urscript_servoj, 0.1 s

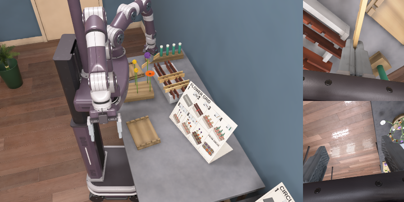R joints 82 -19 17 120 0 41 0, 102 -497 575, 5 -35 -94, 99 14 0, 94. L joints 58 63 19 84 -2 13 -6, 271 524 148, -1 0 -100, -77 64 1, 5. Torso joints 889. Base. Camera 276 -1140 1442, 0 69 -72, 100 0 0
servoj([1.4350, -0.3243, 0.2933, 2.0990, -0.0015, 0.7133, -0.0014]) # right
rq_move(0) # right
servoj([1.0040, 1.1082, 0.3399, 1.4723, -0.0288, 0.2290, -0.1034]) # left
rq_move(242) # left
set_torso([0.889])
set_base([0.000, 0.000, 0.0000])

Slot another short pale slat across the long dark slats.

servoj([0.9274, 1.1298, 0.3157, 1.4269, 0.0015, 0.2726, -0.2134]) # left
rq_move(255) # left
set_base([0.000, 0.000, 0.0001])
